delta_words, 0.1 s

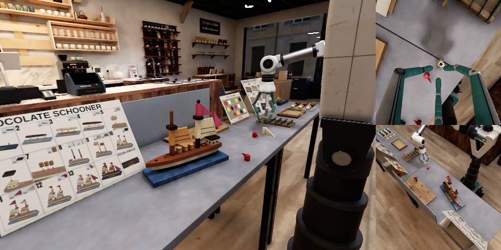R 411 293 1005, 0 100 0, 73 0 -69, 34, tips 0 -24 199, 20 12 199, -20 12 200. Base. Camera 386, -1 30 95, 100 3 0

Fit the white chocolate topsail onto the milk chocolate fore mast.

R right 9 down 15 away 6 cw 4 open 1t500500500i500500500m500500500 B500500500
